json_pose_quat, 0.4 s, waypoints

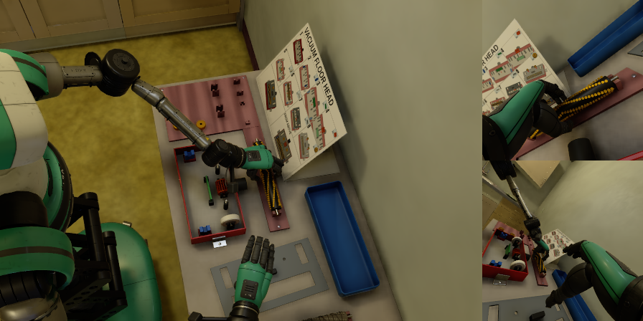R 481 -224 950, 32 56 -77, 36 68 64, 96, tips 15 -12 123, 21 106 124, 4 106 125, -13 107 122, -28 104 102. L 627 62 794, 26 -2 -96, -96 5 -26, 43, tips 15 -18 124, 24 -76 125, 6 -76 125, -10 -40 66, -21 -39 59. Base. Camera 295 -560 2171, 17 44 -88, 96 -27 5
{"right": {"position": [0.481, -0.224, 0.950], "rotation": [0.090, 0.232, 0.911, 0.330], "gripper": 0.096, "thumb": [0.015, -0.012, 0.123], "index": [0.021, 0.106, 0.124], "middle": [0.004, 0.106, 0.125], "ring": [-0.013, 0.107, 0.122], "little": [-0.028, 0.104, 0.102]}, "left": {"position": [0.627, 0.062, 0.794], "rotation": [0.089, -0.682, 0.719, -0.098], "gripper": 0.043, "thumb": [0.015, -0.018, 0.124], "index": [0.024, -0.076, 0.125], "middle": [0.006, -0.076, 0.125], "ring": [-0.010, -0.040, 0.066], "little": [-0.021, -0.039, 0.059]}, "base": [0.000, 0.000, 0.000]}

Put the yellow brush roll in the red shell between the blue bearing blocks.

{"left": {"position": [0.627, 0.063, 0.794], "rotation": [0.089, -0.682, 0.719, -0.099], "gripper": 0.034, "thumb": [0.015, -0.023, 0.124], "index": [0.024, -0.072, 0.125], "middle": [0.006, -0.072, 0.125], "ring": [-0.010, -0.040, 0.067]}}
